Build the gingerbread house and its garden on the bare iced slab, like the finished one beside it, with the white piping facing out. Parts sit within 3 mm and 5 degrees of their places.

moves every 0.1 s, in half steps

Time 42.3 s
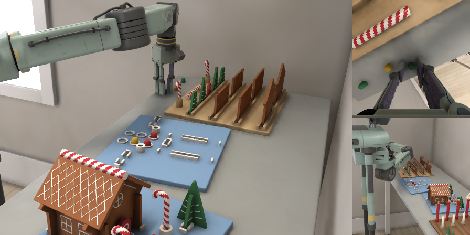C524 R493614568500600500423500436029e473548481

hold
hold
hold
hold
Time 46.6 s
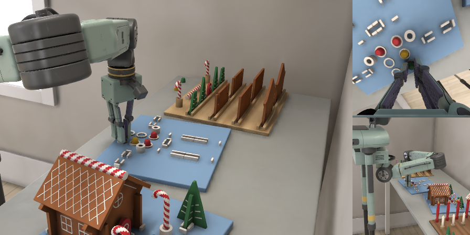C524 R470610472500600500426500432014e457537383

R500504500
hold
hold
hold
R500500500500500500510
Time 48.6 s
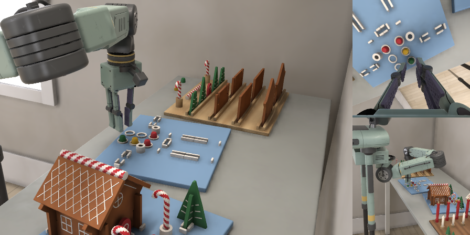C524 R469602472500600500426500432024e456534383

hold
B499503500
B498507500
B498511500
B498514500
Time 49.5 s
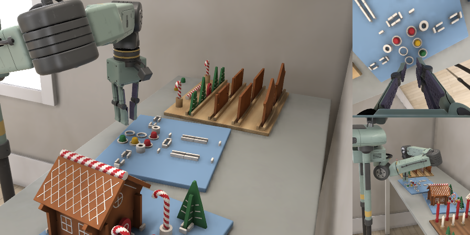C524 R472602483500600500426500432024e458534394

B495529500
R500500500 B494532500
B494535500
B494536499
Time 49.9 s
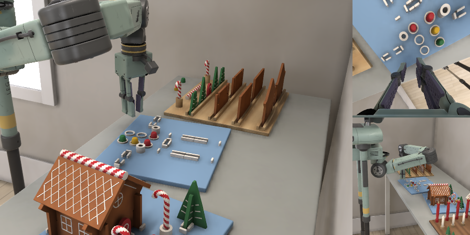C524 R475603497500600500426500432024e461534408

B493538499
B492541499
B492542500
B493542500
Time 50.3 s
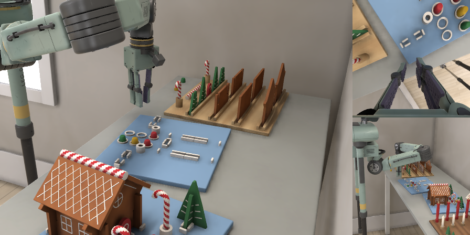C524 R478602512500600500426500433024e465534426

B493542500
B492544499
B492544499
B492545499
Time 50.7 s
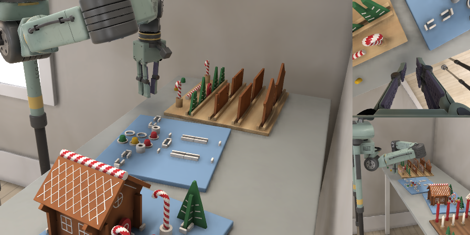C524 R483602533500600500426500433024e469534444

B492543500
B493542500
B493541499
B493540499
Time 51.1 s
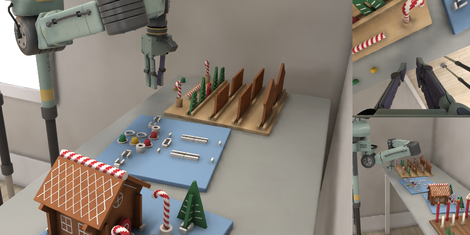C524 R487603552500600500426500433024e473534463

B493540500
B493538500
B493536499
B494534499
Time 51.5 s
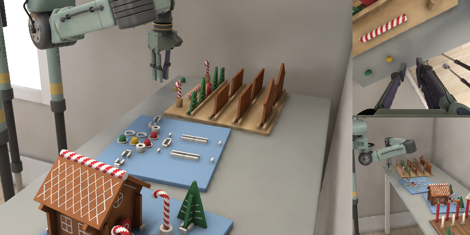C524 R491603569500600500426500433024e476534480

B495531500
B495528500
B495525500
B496522500
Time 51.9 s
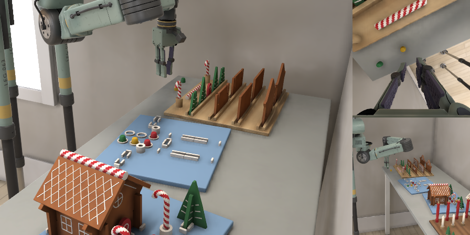C524 R493603580500600500426500433024e479534492

B497519500
B497516499
B498512499
B498509500
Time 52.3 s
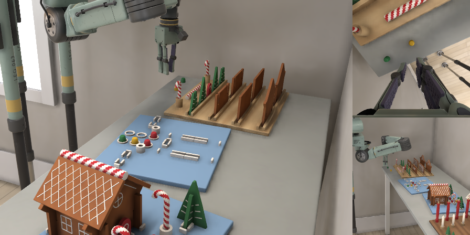C524 R495602588500600500426500433024e481534499

B499506500
hold
hold
hold
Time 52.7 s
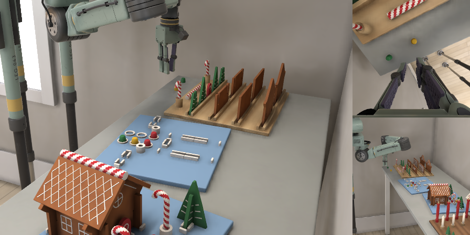C524 R496603590500600500426500433024e481534501

R507500491500500500505
R516500479500502500500
R527502462500504500500
R532504452500506500500
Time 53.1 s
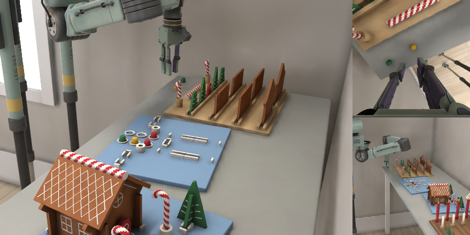C524 R499603585500600500425500434029e478535497

R529512456
R520518470500504500500
R511518486
R504516495
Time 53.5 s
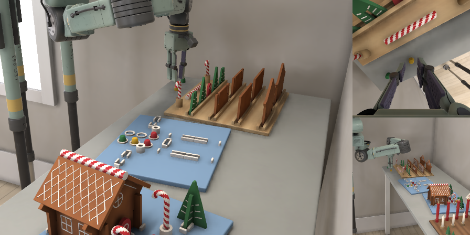C524 R504605578499600500423500437029e474538493

R500512500
R499506502
hold
hold
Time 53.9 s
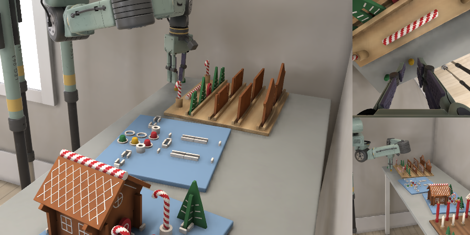C524 R504608578500600500423500436029e474538493

hold
R500514500
R500526500
R500526500
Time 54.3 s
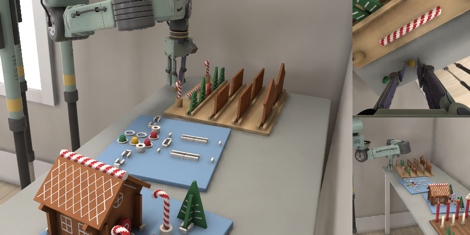C524 R504611578500600500423500436029e475539493

R500520500
R500516500
R500510500
hold
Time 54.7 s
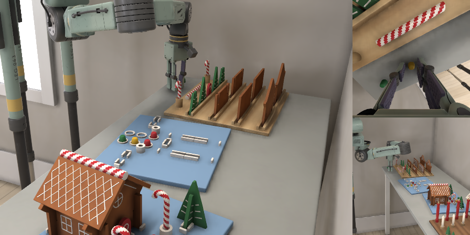C524 R504614578500600500423500436029e476541493

R500500500
R500500500500500500483
hold
hold
hold
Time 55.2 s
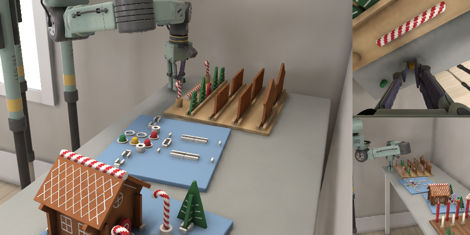C524 R504614578500600500423500436014e476541493

hold
hold
hold
hold
R500484497
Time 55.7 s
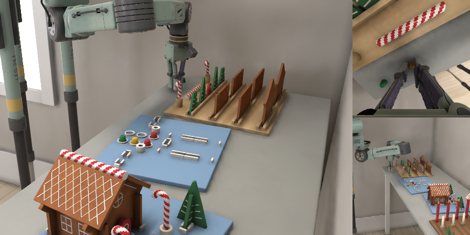C524 R504614578500600500423500436014e476541493

R499468489
R491458463e459488471
R485456435500502500500e433492453
R479464413500504500500e408498439
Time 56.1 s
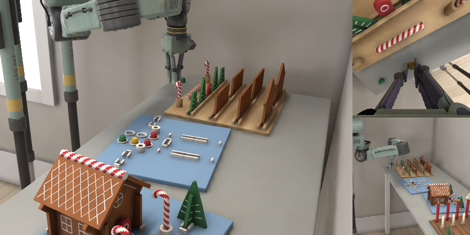C524 R501604568500600500422500437014e467538487

R476478403
R477490399500504500500
R477494396
R476492398499504502500
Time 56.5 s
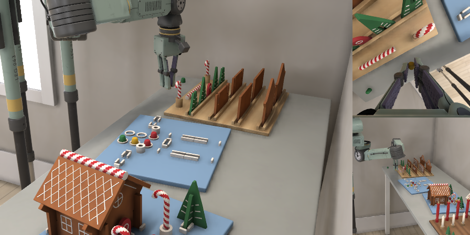C524 R496602545500600501420501439014e442540475

R476492398499504502500
R477494399e398520482
R477494396497504500500e403522488
R477492399497506500500
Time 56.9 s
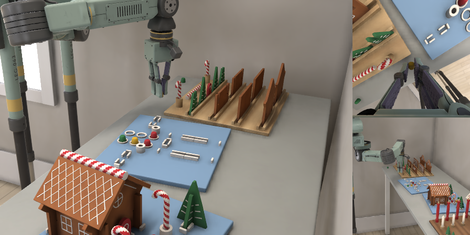C524 R490600523500600500419500442014e419545471

R478492397
R478494397500504500500
R478494394
R477496399497504500500
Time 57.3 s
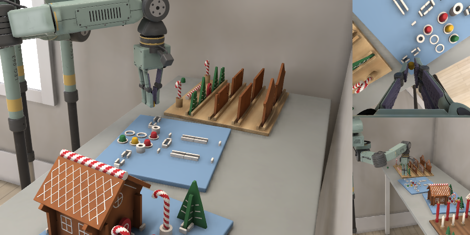C524 R486599502500600501417501444014e401548472

R478502402497504500500
R480518411e459524507
R484532429500502500500
R492536455
